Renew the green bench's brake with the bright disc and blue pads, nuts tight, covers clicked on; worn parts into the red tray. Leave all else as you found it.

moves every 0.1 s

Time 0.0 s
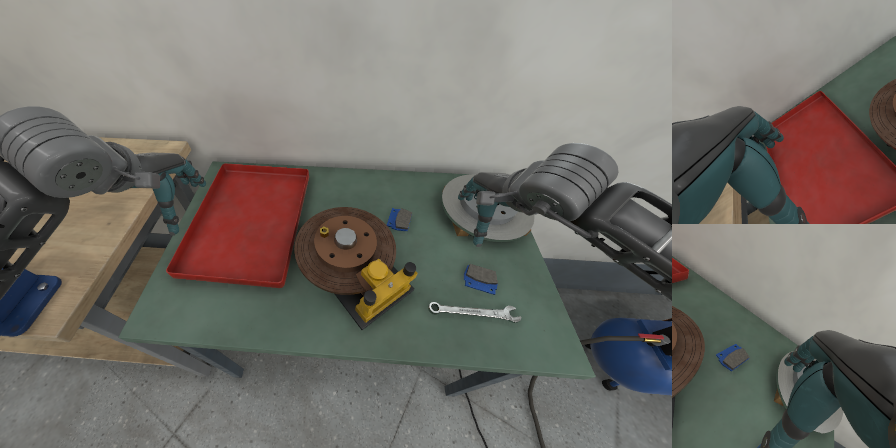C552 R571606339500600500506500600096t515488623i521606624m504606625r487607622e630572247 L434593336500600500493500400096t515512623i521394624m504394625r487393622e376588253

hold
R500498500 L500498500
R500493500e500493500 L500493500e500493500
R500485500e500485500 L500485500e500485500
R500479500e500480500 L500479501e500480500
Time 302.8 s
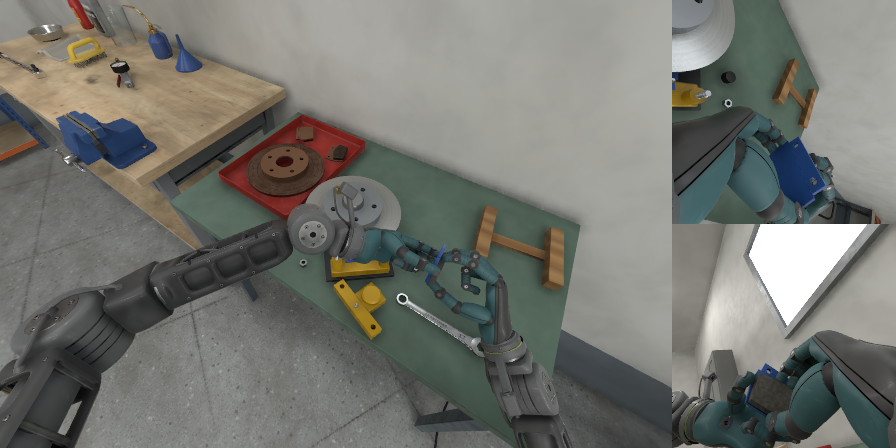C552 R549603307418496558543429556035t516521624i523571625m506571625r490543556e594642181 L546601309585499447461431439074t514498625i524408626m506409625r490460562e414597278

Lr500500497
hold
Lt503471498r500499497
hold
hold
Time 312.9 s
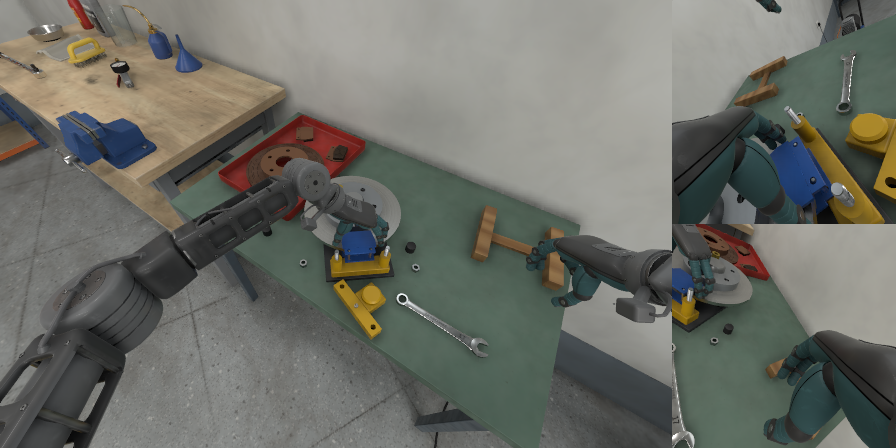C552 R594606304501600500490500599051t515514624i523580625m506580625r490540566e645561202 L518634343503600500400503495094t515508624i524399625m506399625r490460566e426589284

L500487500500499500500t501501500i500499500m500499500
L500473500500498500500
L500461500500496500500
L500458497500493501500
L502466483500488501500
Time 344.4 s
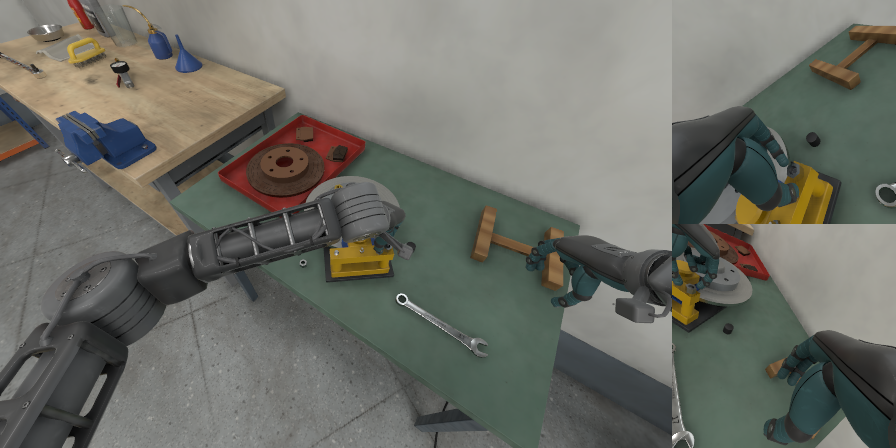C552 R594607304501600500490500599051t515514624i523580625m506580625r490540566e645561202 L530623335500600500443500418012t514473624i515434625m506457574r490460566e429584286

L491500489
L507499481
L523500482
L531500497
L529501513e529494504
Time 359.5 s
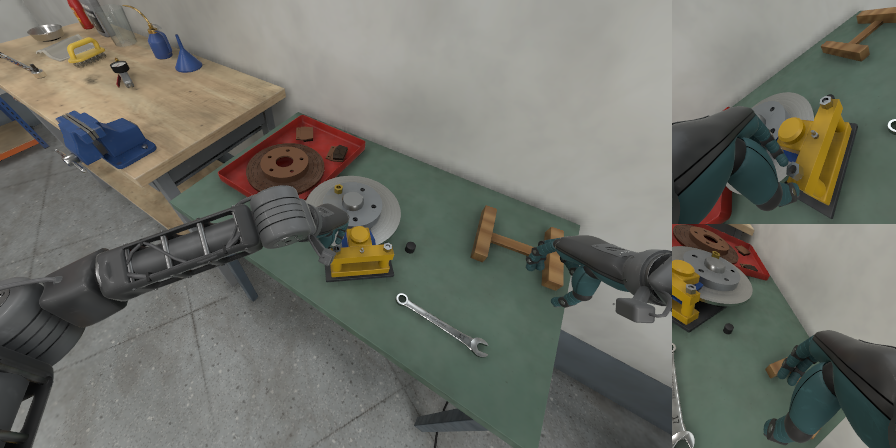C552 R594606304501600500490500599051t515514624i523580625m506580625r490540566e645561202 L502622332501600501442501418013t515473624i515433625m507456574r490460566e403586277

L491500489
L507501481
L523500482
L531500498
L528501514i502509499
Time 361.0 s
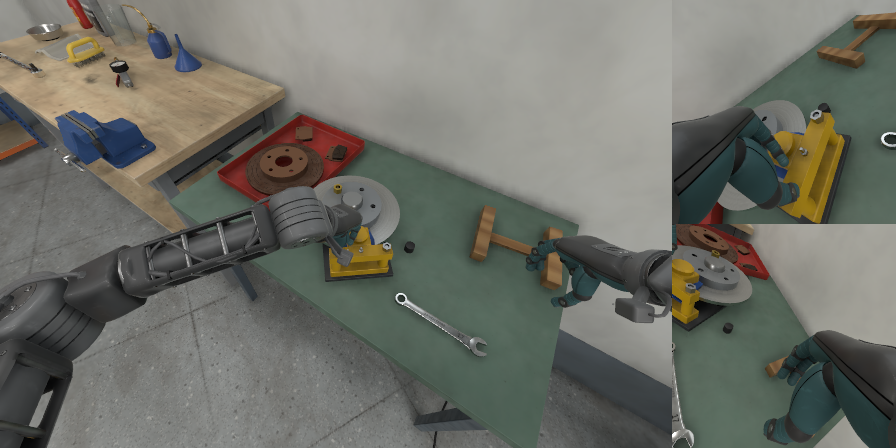C552 R594606304501600500490500599051t515514624i523580625m506580625r490540566e645561202 L509623332501600500442501418014t519474625i516434626m507456574r490460566e408587279

L469500503
L473500485
L498500475t494496499
L521501478t499499500e509499505
L531501497
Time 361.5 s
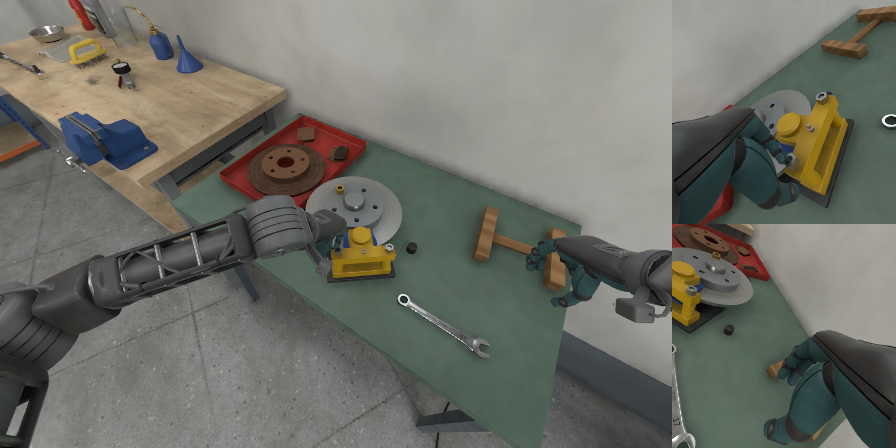C552 R594607304500600500490500599051t515514624i523580625m506580625r490540566e645561202 L503622327501600501443502418016t514472624i514426627m507456574r490460566e403587276

L528502514i502509498
L501501525
L478499522i500501500
L469500502t496499499i499499500
L472500485t490496499
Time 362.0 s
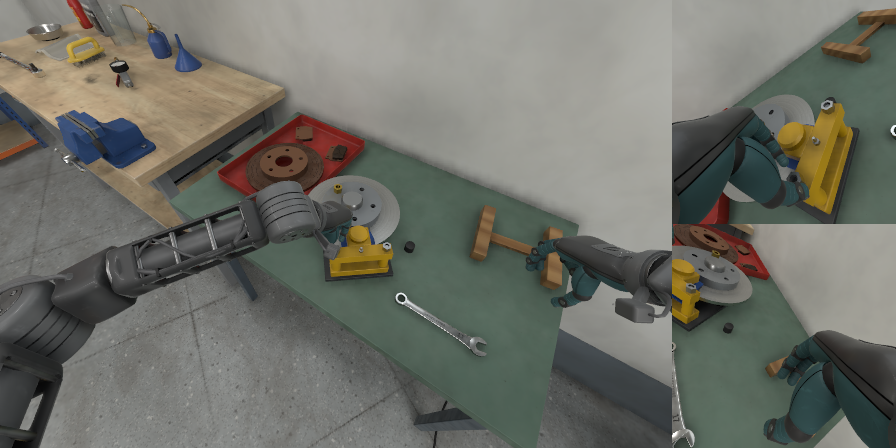C552 R594607304501600500490500599051t515514624i523580625m506580625r490540566e645561203 L503623333501600500442501418016t519476625i515434625m507456574r490460566e404587277

L497499476t494496499
L521500479t499499500
L531501497
L528502513i502509499e526496513
L501500525i501504500
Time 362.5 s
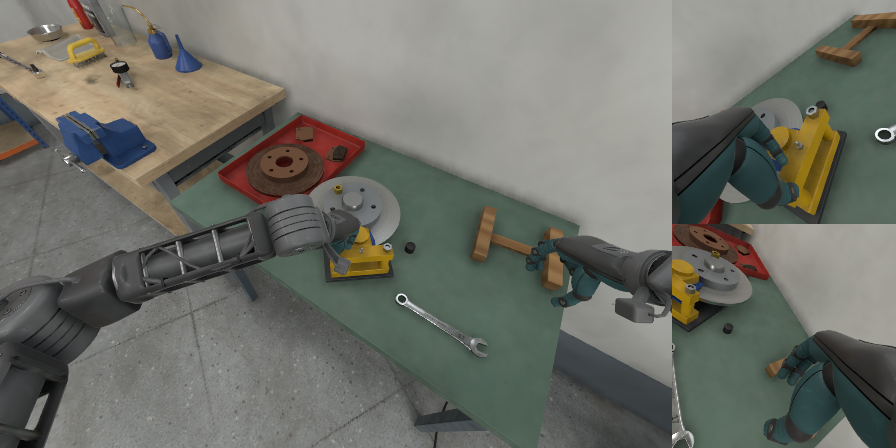C552 R594607304501600500490500599051t515514624i523580625m506580625r490540566e645561203 L509623330501600500442501418013t515472624i515433625m507456574r490460566e408587279

L478499523i500501500
L469500503
L473500485
L498500475t495496499
L521501478t499499499
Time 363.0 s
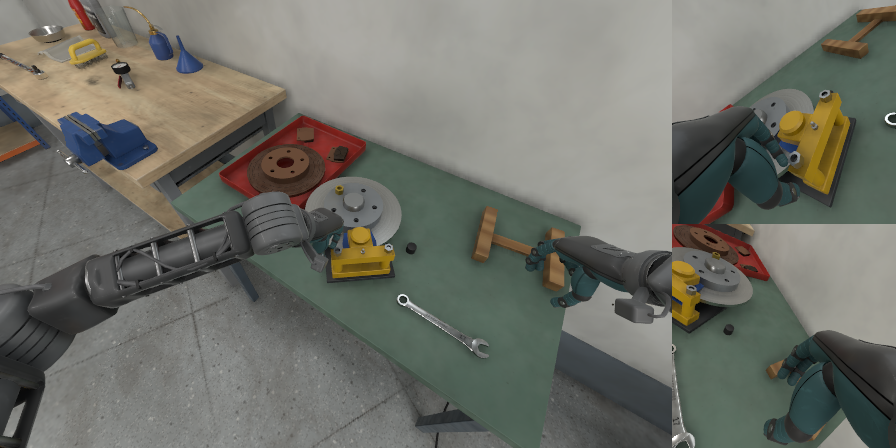C552 R594607304500600500490500599051t515514624i523580625m506580625r490540566e645561202 L501623328501600501443501418014t515473625i514432625m507456574r490460566e401587275

L531501497
L528501514t501501500i502509499
L501500525
L478499522i500501500
L469500502e476496490
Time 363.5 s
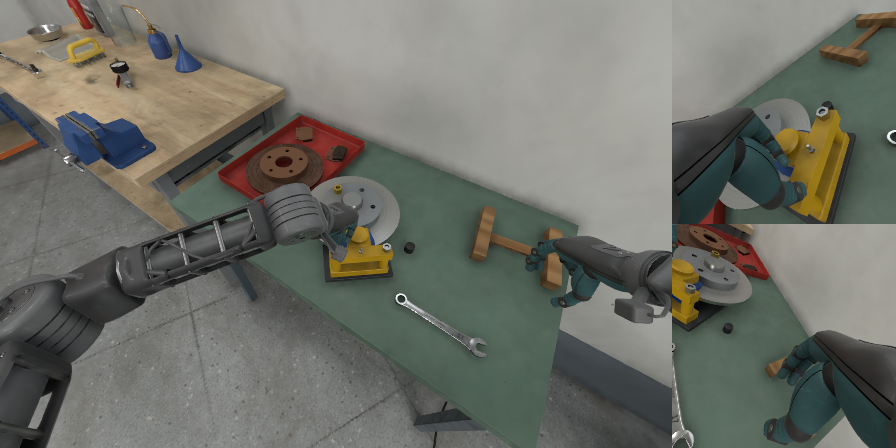C552 R594607304501600500490500599051t515514624i523580625m506580625r490540566e645561203 L507623334501600500442501419017t524478625i516434625m507456574r490460566e407588279

L473500485t490495499
L498500476t495496499
L521500478t499499500
L531500497
L528501514
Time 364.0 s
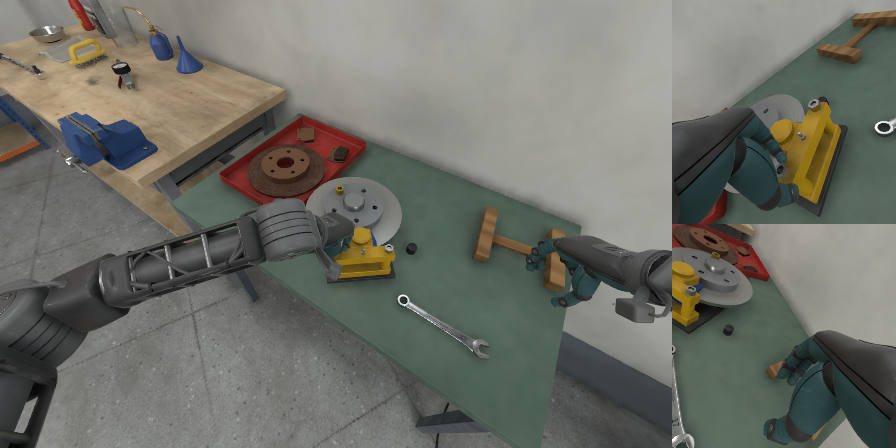C552 R594607304501600500490500599051t515514624i523580625m506580625r490540566e645561202 L507623327501600501443501418014t514473624i515431626m507456574r490460566e406587278

L501501525
L478499522
L469500502
L473500485t490494499e473497487
L498500475
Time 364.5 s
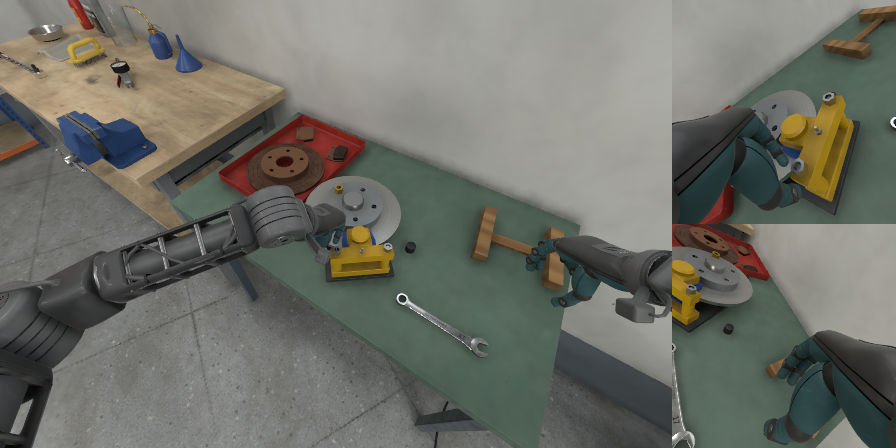C552 R594607304500600500490500599051t515514624i523580625m506580625r490540566e645561202 L500623331501600501443501418014t515474624i515434625m507456574r490460566e401587276

L521501478t499499500
L531501497t501500500
L527502514i502509499
L501500525
L478499522i500501500
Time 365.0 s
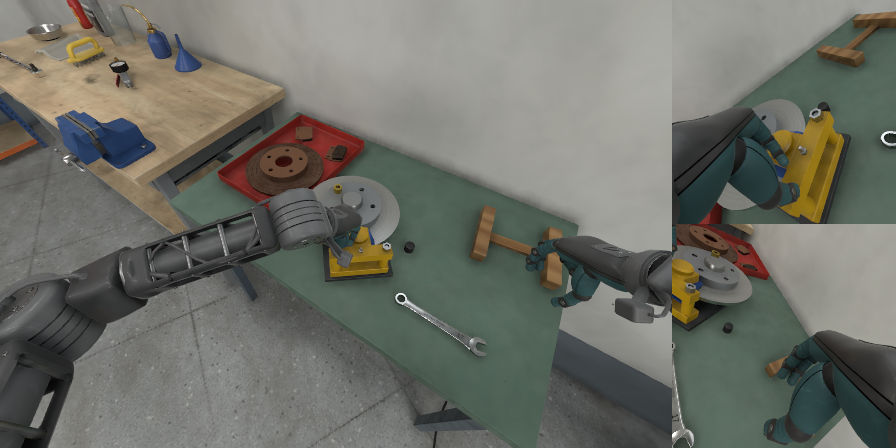C552 R594607304501600500490500599051t515514624i523580625m506580625r490540566e645561202 L509623332501600500442501418014t519474625i516434625m507456574r490460566e408587279

L469499503t496499500
L473500485t490495499i499499500
L498500475t495496499
L521501478t499499500e511499506
L531500497
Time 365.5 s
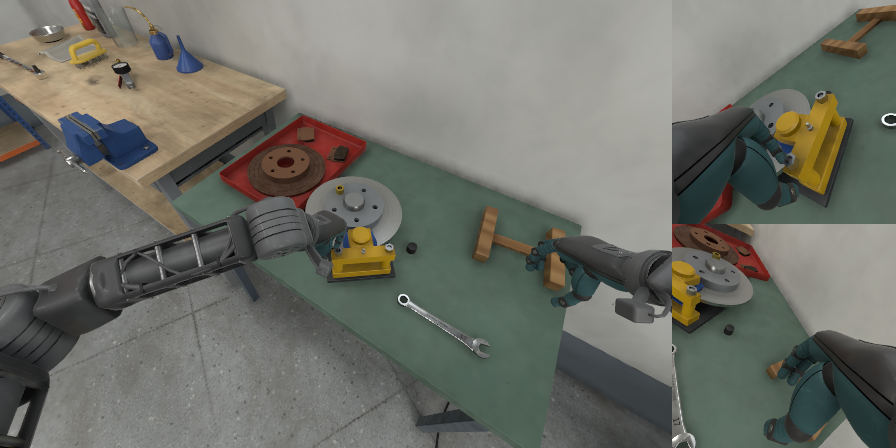C552 R594607304500600500490500599051t515514624i523580625m506580625r490540566e645561202 L503623327501600501443502418017t514472624i514425626m507456574r490460566e403587276

L528501514t501500500i502510499
L501500525i501504499
L478499522i500501500
L469500503
L473500485t490495499
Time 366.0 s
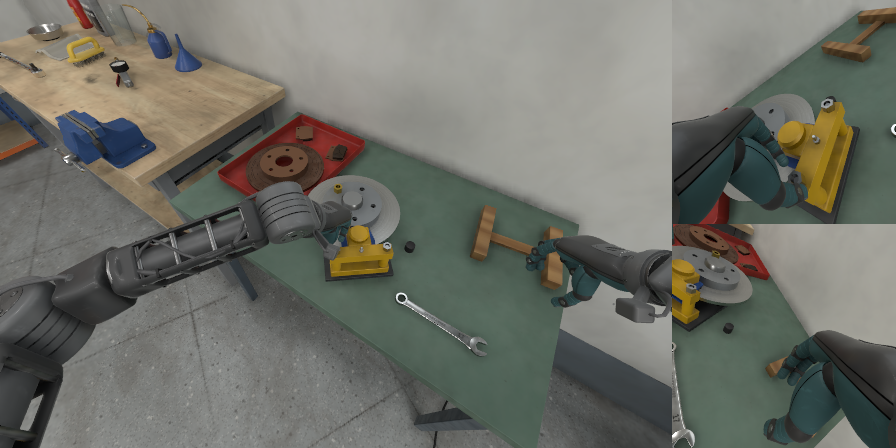C552 R594607304501600500490500599051t515514624i523580625m506580625r490540566e645561203 L503623333501600500443501418016t519476625i515434626m507456574r490460566e404587277

L498500475t495496499
L521501478t499499500
L531501497e523498512
L528501514i502509498
L501500526i501504499
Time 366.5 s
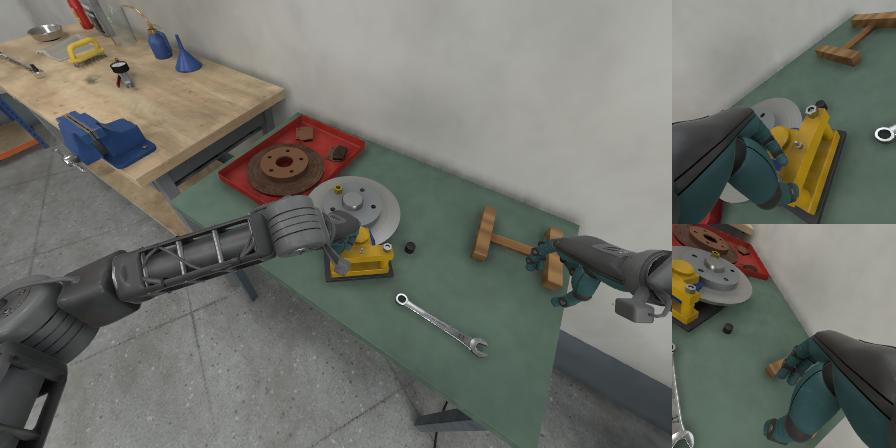C552 R594607304501600500490500599051t515514624i523580625m506580625r490540566e645561203 L509624330501600500442501418013t514472624i515433625m507456574r490460566e408587279

L479500523i500501500
L480500504
L491500490
L500499489t492494499
Lt498498500
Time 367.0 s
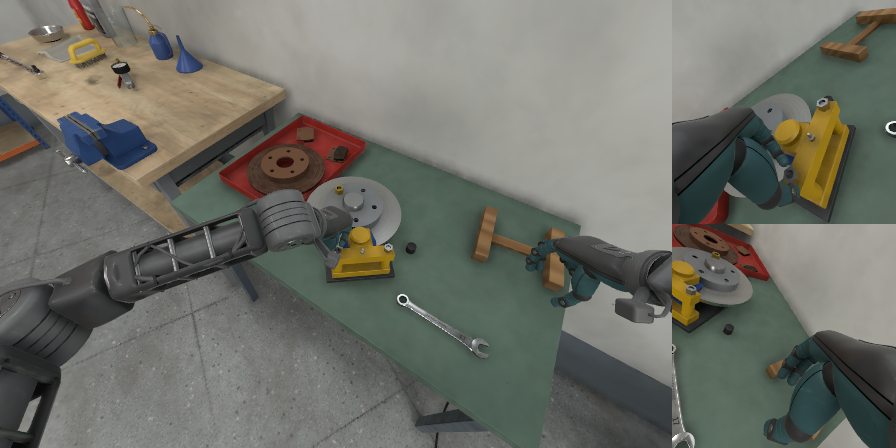C552 R594607304500600500490500599051t515514624i523580625m506580625r490540566e645561202 L505623331501600501442501418013t514473624i515434625m507456574r490460566e405588277

Lt501500500
hold
L498500501
L493500505
L488500507
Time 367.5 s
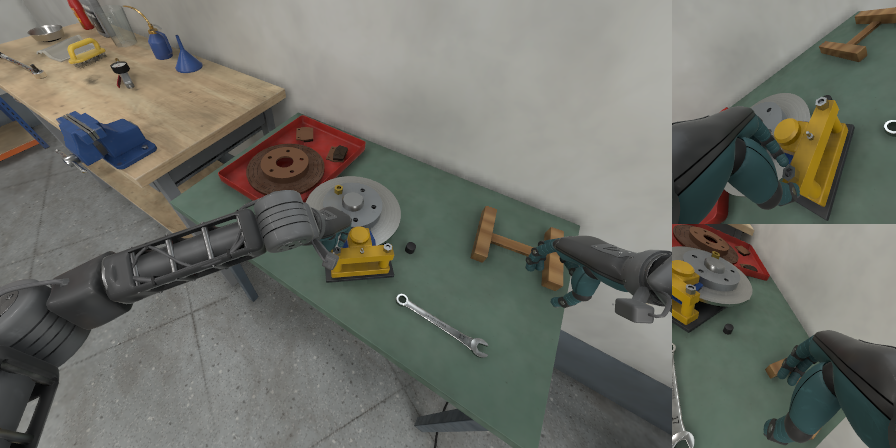C552 R594607304501600500490500599051t515514624i523580625m506580625r490540566e645561202 L504624331501600501442501418013t515473624i515434625m507456574r490460566e404588277

L486500500
L490500489500500501500
L507500481
L523500482e512499507
L531500498
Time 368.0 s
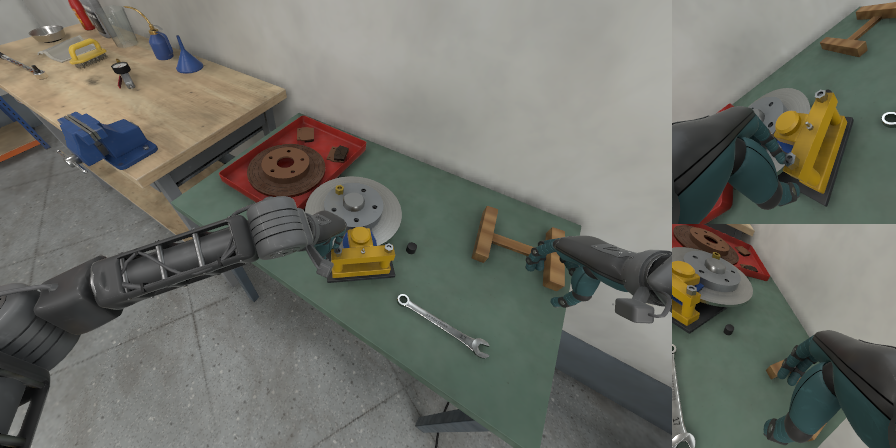C552 R594607304500600500490500599051t515514624i523580625m506580625r490540566e645561202 L503623327500600501443501418017t515473624i514426627m507456574r490460566e403587276

L529501513
L503501524
L478499522
L469499503
L473500485t490495499
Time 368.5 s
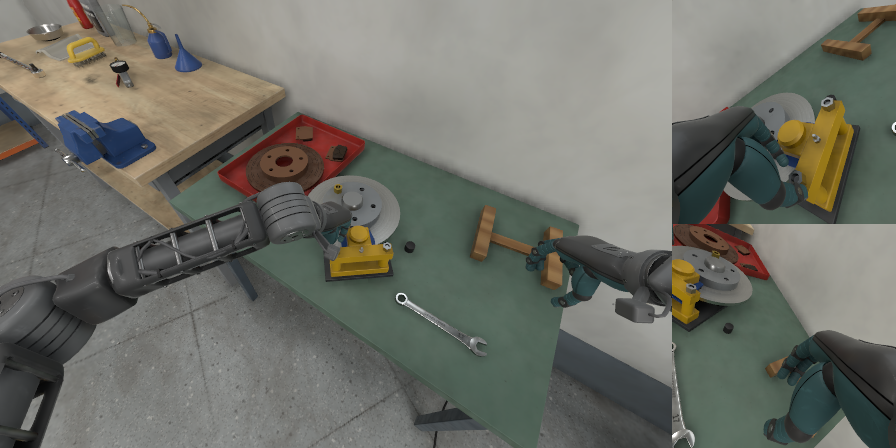C552 R594607304501600500490500599051t515514624i523580625m506580625r490540566e645561203 L503624333500600500443500418016t519476625i515434626m507456574r490460566e404587277

L498500475t495496499
L521501478t499499500
L531501497e523499512
L528501514e526497513
L501500525e509496505
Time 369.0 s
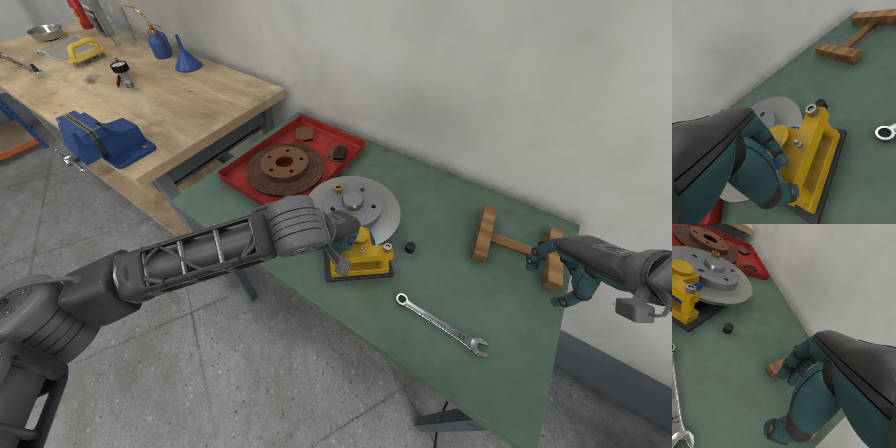C552 R594606304501600500490500599051t515514624i523580625m506580625r490540566e645561203 L509624330500600500443500418013t514473625i515433626m507456574r490460566e408587279

L478499522
L469500503
L474500485t490494499
L499500475
L521500478t500499500
